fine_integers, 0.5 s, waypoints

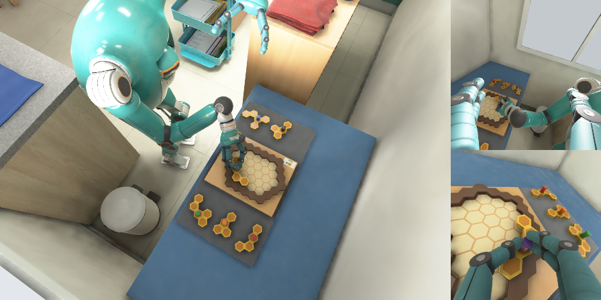R 475 -322 75, 36 -71 -60, -66 -65 38, 6, tips 0 -13 145, 12 9 145, -12 13 147. L 425 -72 460, -16 -94 -29, -98 11 19, 126, tips 0 75 145, 12 -74 147, -12 -74 147. Base. Camera 491 -636 1017, -7 36 -93, 98 19 0
47508,-32189,7495,22434,-6999,8240,645,0,-1287,14489,1151,881,14478,-1151,1255,14680,42506,-7236,46020,13971,-13595,8144,12610,0,7514,14544,1152,-7409,14652,-1151,-7410,14652,0,0,0

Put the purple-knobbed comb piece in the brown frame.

47527,-32225,6399,22410,-6990,8323,0,0,-484,14171,1152,756,14445,-1151,268,14289,42511,-7248,46019,13972,-13595,8144,12610,0,7515,14544,1151,-7410,14652,-1152,-7410,14652,3,3,1
